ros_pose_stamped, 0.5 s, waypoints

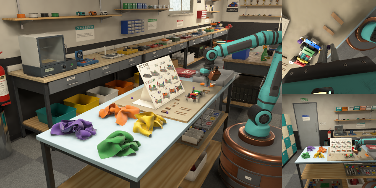R 488 -38 89, 0 -1 -100, -98 -19 1, 12. Base. Camera 1181 1577 618, -12 -93 -33, -99 13 0
pose: {position: {x: 0.4880, y: -0.0380, z: 0.0886}, orientation: {x: 0.772, y: -0.636, z: 0.002, w: 0.006}}
gripper: {position: 0.0120}
base: {forward: 0.0000, left: 0.0000, turn_left: 0.000}

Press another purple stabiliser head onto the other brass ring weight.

pose: {position: {x: 0.5215, y: -0.0071, z: 0.0885}, orientation: {x: 0.770, y: -0.638, z: 0.001, w: 0.000}}
gripper: {position: 0.0000}
base: {forward: -0.0001, left: -0.0002, turn_left: 0.000}
